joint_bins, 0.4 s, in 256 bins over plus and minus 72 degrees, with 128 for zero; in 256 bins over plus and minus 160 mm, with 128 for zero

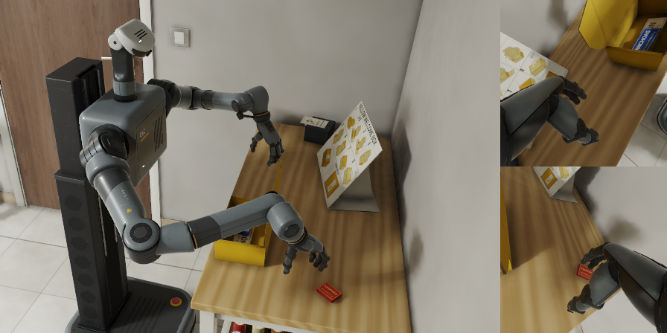R joints 47 53 -37 90 75 -69 -9, 657 -211 898, -7 -3 -100, 71 70 -8, 78, tips 17 -1 124, 28 94 125, 6 94 125, -17 94 121. L joints -5 65 6 137 66 -88 18, 429 309 919, -23 10 -97, -90 36 25, 69, tips 17 -4 124, 27 -89 125, 6 -89 125, -16 -89 121. Torso joints 600. Base. Camera 712 -1281 1870, -17 83 -53, 97 24 6

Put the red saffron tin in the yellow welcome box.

151 104 124 79 138 129 88 207 128 128 128 128 128 128 128 128 128 128 128 128 128 128 128 128 128 128 128 183 128 128 128 128 128 128 128 128 128 128 128 128 128 128 128 128
